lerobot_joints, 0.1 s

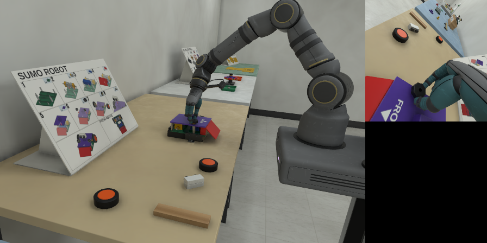R joints 27 32 12 100 37 57 -116, 476 -18 80, 0 0 -100, 23 97 0, 10, tips 11 22 104, 13 52 104, 6 37 59. Torso joints 498. Base. Camera 263 868 378, 26 -91 -32, -96 -29 5
{"j1.pos": 27.3, "j2.pos": 31.7, "j3.pos": 12.5, "j4.pos": 99.6, "j5.pos": 36.8, "j6.pos": 57.4, "j7.pos": -115.5, "grip.pos": 12, "thumb_x.pos": 11.2, "thumb_y.pos": 21.8, "thumb_z.pos": 104.0, "index_x.pos": 13.0, "index_y.pos": 51.6, "index_z.pos": 104.4, "middle_x.pos": 5.6, "middle_y.pos": 36.8, "middle_z.pos": 59.3, "t1.pos": 497.5, "forward.pos": 0.0, "left.pos": 0.0, "turn_left.pos": 0.0}

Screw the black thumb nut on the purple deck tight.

{"j1.pos": 27.2, "j2.pos": 19.6, "j3.pos": 12.6, "j4.pos": 118.3, "j5.pos": 54.4, "j6.pos": 31.9, "j7.pos": -100.2, "grip.pos": 0, "thumb_x.pos": 16.1, "thumb_y.pos": 48.6, "thumb_z.pos": 94.0, "index_x.pos": 17.3, "index_y.pos": 30.0, "index_z.pos": 94.8, "middle_x.pos": 5.6, "middle_y.pos": 36.8, "middle_z.pos": 57.2, "t1.pos": 497.6, "forward.pos": 0.0, "left.pos": 0.2, "turn_left.pos": 0.0}
